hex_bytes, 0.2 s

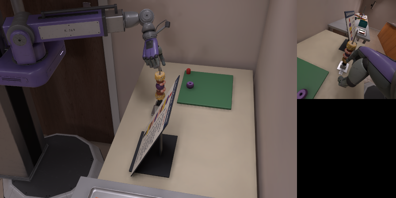R 39 853 1287, 38 92 -8, -22 0 -97, 31, tips 15 13 122, 15 81 123, 6 36 87, -9 32 79, -18 32 70. Base. Camera 1030, -2 63 78, 100 3 0

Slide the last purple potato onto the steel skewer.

8B36AF9C784480576DABF8017EC8008027E0801800800800800800800800800800800800800
